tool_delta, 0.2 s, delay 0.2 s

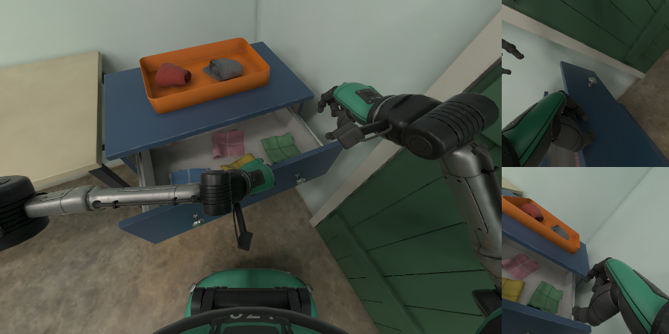R 171 300 315, -9 93 36, -22 -37 90, 32, tips 15 14 124, 15 79 126, 6 43 74, -10 40 65, -22 40 59. L 8 465 239, -18 89 41, -92 -1 -39, 9, tips 16 -30 125, 15 -64 126, 6 -44 74, -10 -40 66, -21 -39 60. Base. Head 0 45. Camera 1202, 0 84 54, 100 0 0

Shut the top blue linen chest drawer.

R500500500500500500499t500500500i500501500m500500500r500500500l500500499 L469499517500486500499t497499499i500500499m500500501r500500500l500500500 B500500500
